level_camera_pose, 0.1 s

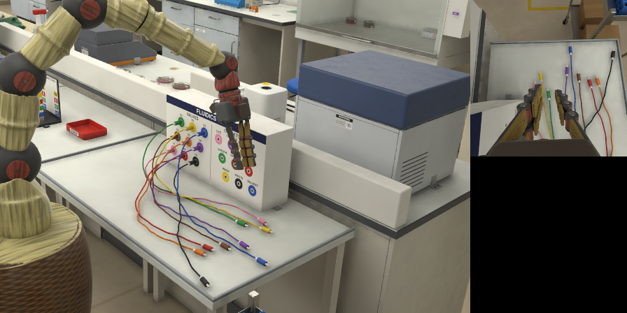R 55 679 1548, 25 93 -27, -73 -1 -69, 25. Base. Camera 889, 2 39 92, 100 -4 0
R514670637525593473427499431025 B500500500

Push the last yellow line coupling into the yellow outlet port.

R521683634520596481432499427058
